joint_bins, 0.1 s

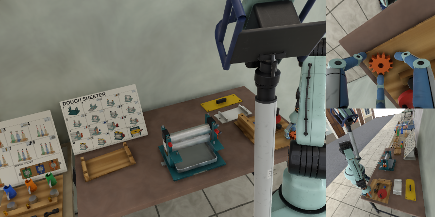R joints 42 32 113 12 29 -83, 311 -304 25, 0 0 -100, 86 51 0, 73, tips 0 -45 146, 39 22 147, -38 22 147. Torso joints 251. Base. Camera -491 597 978, 80 -21 -57, -31 -95 -10

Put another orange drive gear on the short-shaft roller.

128 128 128 128 128 128 114 128 128 128 128 128 128 128 128 128 128 128 128 128
